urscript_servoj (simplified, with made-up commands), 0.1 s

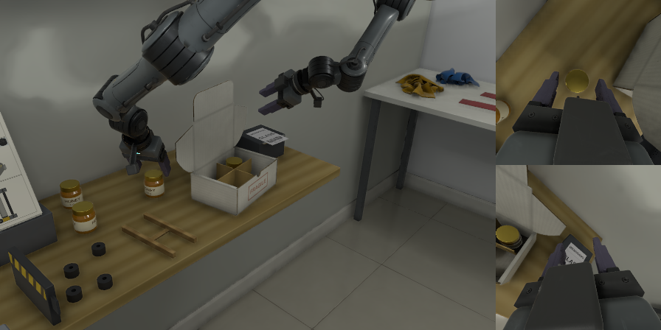R joints 24 48 -99 108 61 -46 0, 403 -210 202, 82 -1 -57, 40 -71 58, 54. L joints 40 21 -63 44 -45 -3 18, 543 132 84, 17 -48 -86, -94 -33 0, 72. Torso joints 736. Base. Camera -240 935 660, 46 -76 -46, -85 -53 3
right: servoj([0.4189, 0.8336, -1.7291, 1.8859, 1.0712, -0.7999, 0.0066])
right: rq_move(107)
left: servoj([0.7036, 0.3612, -1.0991, 0.7699, -0.7873, -0.0575, 0.3085])
left: rq_move(59)
set_torso([0.736])
set_base([0.000, 0.000, 0.0000])

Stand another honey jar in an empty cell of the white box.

right: servoj([0.4191, 0.8334, -1.7289, 1.8860, 1.0701, -0.8003, 0.0070])
left: servoj([0.7188, 0.3023, -1.1218, 0.6427, -0.7642, -0.0057, 0.2642])
left: rq_move(132)
